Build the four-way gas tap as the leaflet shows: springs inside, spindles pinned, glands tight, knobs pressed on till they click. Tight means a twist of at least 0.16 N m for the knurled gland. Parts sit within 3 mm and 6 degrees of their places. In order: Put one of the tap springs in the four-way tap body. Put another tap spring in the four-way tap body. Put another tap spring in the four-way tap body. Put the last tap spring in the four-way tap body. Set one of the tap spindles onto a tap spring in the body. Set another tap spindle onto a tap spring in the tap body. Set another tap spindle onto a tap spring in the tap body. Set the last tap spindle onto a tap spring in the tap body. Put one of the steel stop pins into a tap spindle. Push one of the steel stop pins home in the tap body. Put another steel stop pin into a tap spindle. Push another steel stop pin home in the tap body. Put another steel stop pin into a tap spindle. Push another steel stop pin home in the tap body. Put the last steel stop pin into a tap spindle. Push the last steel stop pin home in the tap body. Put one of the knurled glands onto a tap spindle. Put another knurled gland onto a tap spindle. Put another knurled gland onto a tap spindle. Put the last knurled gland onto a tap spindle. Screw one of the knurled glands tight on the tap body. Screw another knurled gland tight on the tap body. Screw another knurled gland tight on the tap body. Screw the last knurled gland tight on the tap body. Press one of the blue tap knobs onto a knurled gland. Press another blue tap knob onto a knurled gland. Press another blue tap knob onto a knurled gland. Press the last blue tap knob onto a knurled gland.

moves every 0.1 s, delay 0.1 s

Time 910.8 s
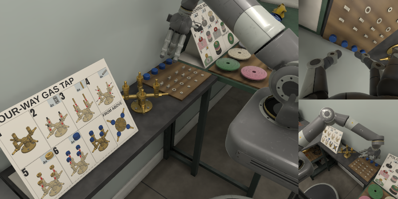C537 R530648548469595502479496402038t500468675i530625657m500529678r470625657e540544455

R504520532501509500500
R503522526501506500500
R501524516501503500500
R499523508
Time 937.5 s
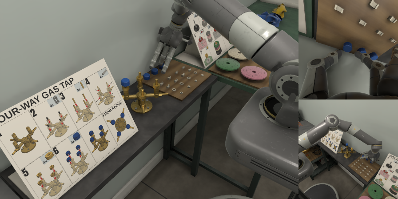C537 R520663549470595505473497404038t500468676i530624657m500530678r470625657e535554457

hold
hold
R500500500
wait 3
R500502500
R500504500
R500505500
R500505500
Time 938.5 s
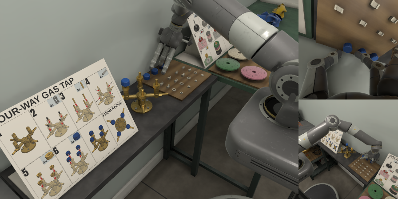C537 R520665549470595505473497404038t500468676i530624657m500530678r470625657e535555457

R500505500
R500505500
R500505500
R500504500
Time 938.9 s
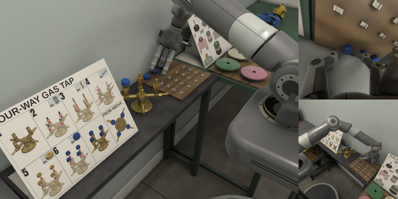C537 R520667549470595505473497404038t500468676i530624657m500530678r470625657e535556458

R500504500
R500504500
R500505500
R500505500
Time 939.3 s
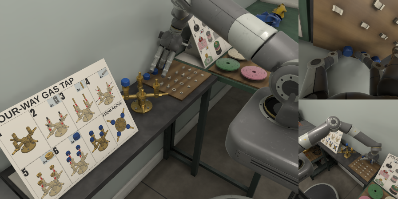C537 R520669549470595505473497404038t500468676i530624657m500530678r470625657e535557458

R500505500
R500504500
R500500500t500499500
hold
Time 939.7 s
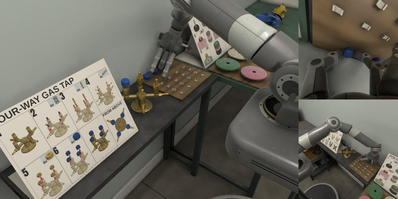C537 R520670549470595505473497404037t500469676i530624657m500530678r470625657e535558458

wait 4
R500501499
Rt500504500m500496500
Rt500505500m500495500
Rm500495500
Rt500505500m500495500
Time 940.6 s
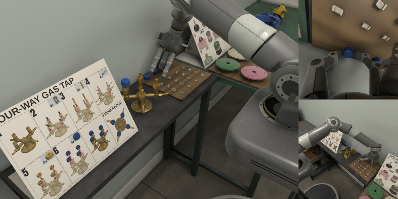C537 R520670549470595505473497404033t500470676i530624657m500526678r470625657e535558458

Rt500502499m500498499
Rt500505499i500497503m500493498r500497503
Rt500508497i500494505m500488496r500493506
Rt500509497i500493506m500487496
Rt500510497i500492506m500487496r500492506
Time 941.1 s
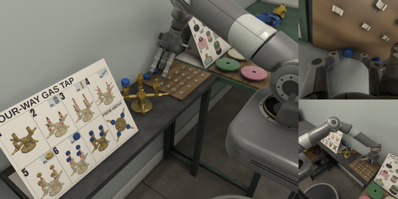C537 R520670549470595505473497404029t500472676i530620661m500524678r470619661e535558458

Ri500492506r500492506
R500501500i500492506r500492506
Ri500492505r500492505
R500499500i500492505r500492505
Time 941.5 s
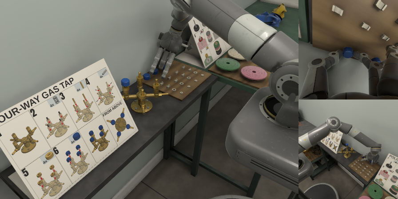C537 R520670549470595505473497404029t500472676i530611668m500524678r470610668e535558458

R500496500i500492505r500492505
R500494500t500508498i500492505m500489497r500492505
R501493499t500505499i500492505m500493498r500492504
Rt500504499i500496502m500495498r500497502
